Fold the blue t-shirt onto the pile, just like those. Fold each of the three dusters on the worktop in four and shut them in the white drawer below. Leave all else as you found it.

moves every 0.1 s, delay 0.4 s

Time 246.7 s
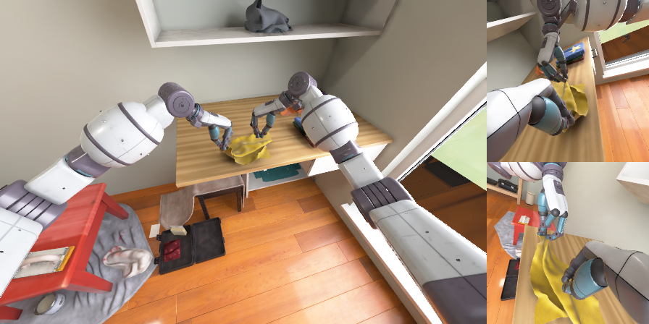C546 R521610401491599493406494532000t521550653i530566655m506564654e595600306 L479609378504600496424500435000t514442651i529443653m506424653e373586296 E500546

R500502495501496500500t501489500i501511501m500512501
R500504493502494499500t501479501i501529502m499525503
R499504491502493499500t501472502i501528501m500527501
R499505490502492499500t500476500i500518499m501517499
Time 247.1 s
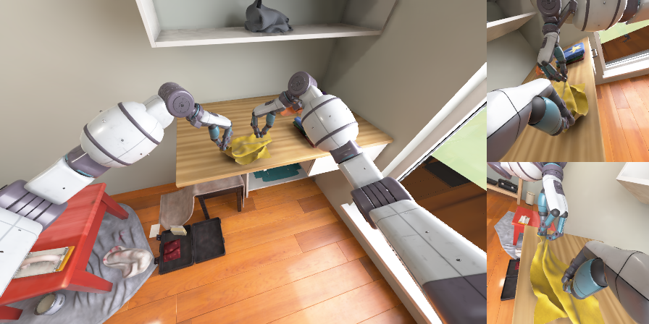C546 R521610401491599493406494532000t520552652i530565655m506562654e595600306 L479609378504600496424500435000t514442651i529444653m506424653e373586295 E500546

R499506490502491499500i499508499m501511499
R499507490503490499500t500494499i499503499
R499508490503490499500t500499500m500504500
R499509491502490499500
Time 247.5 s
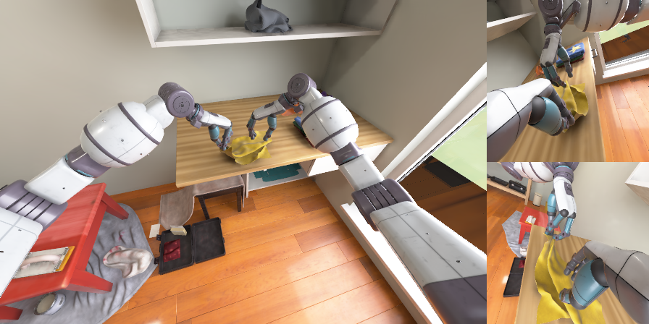C546 R521611398492600495403494524041t522529654i531592656m505588655e595601305 L479609378504600496424500435000t514442651i529444653m506424653e373586295 E500546

R499510491502489499500
R499510492503489499500
R500511493503489499500
R500511495502489499500
